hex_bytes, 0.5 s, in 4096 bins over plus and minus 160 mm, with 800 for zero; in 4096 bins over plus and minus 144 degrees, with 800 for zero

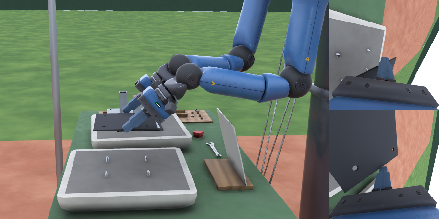R -119 365 1420, -76 65 -5, -64 -76 -6, 0. L -99 362 1212, -76 64 -8, -64 -77 -5, 0. Base. Camera 587, 0 25 97, 100 -1 0

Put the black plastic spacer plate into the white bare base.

8456DC8E7800800800FEA8496D68E4800800800FFF800800800
